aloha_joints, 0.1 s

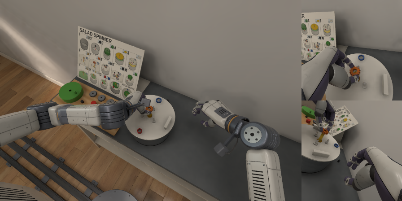R joints 33 46 -27 95 91 -59 -43, 580 -207 198, 17 30 -94, 47 81 35, 27, tips 15 26 124, 24 68 126, 6 68 125, -9 40 66, -21 39 60. L joints 40 17 -62 115 1 -99 105, 527 -4 182, 29 -38 -88, -83 -55 -3, 11, tips 16 -29 124, 15 -66 125, 7 -45 63, -10 -43 56, -22 -41 51. Torso joints 811. Base. Camera 241 -194 753, 47 29 -83, 49 -87 -2
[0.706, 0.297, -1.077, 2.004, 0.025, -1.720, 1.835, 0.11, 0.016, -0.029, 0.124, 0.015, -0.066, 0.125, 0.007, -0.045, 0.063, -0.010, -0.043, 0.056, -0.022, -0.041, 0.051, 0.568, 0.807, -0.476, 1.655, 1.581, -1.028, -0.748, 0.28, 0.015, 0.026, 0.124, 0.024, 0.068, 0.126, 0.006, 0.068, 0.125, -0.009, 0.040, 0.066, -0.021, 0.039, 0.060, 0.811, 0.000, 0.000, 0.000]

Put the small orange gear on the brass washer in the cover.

[0.699, 0.299, -1.083, 1.998, 0.015, -1.711, 1.837, 0.00, 0.016, -0.037, 0.122, 0.016, -0.057, 0.123, 0.007, -0.044, 0.063, -0.010, -0.043, 0.056, -0.021, -0.041, 0.051, 0.569, 0.807, -0.476, 1.655, 1.580, -1.028, -0.747, 0.27, 0.015, 0.025, 0.124, 0.024, 0.068, 0.126, 0.006, 0.068, 0.126, -0.009, 0.040, 0.066, -0.021, 0.039, 0.060, 0.811, 0.000, 0.000, 0.000]
